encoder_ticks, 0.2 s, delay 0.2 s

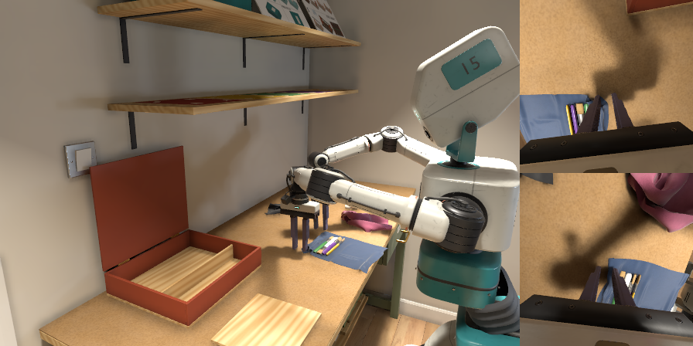R joints 109 27 -118 81 114 -79 -45, 517 -170 40, -7 0 -100, -100 -1 7, 27. L joints 100 1 -108 61 109 -81 -33, 529 -7 19, -3 0 -100, 100 1 -3, 27. Torso joints 256. Base. Camera 30 1109 596, 49 -83 -25, -86 -51 -1
3294,2360,709,2965,3341,1154,1536,27,3181,2062,821,2739,3283,1130,1672,27,256,0,0,2048

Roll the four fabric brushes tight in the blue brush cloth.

3270,2374,713,2946,3375,1102,1502,27,3181,2062,821,2739,3283,1130,1671,27,256,0,0,2048
